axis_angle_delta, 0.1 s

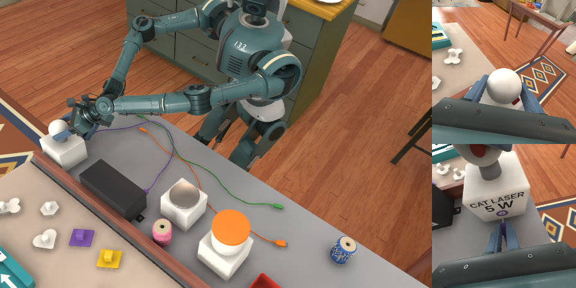R 681 -40 46, 65 28 -71, 39 -92 0, 11. L 769 -3 148, 77 -31 -55, -37 -93 1, 66. Base. Camera 810 986 1097, -40 -56 -73, -87 47 12

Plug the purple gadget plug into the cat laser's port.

right position: 0.2 0.0 -0.1; rotation: -0.17 0.98 0.11 0.1; gripper: 0.0
left position: 0.1 0.2 -0.8; rotation: 0.57 0.70 0.44 0.5; gripper: 5.6
base: 0.0 0.0 0.0
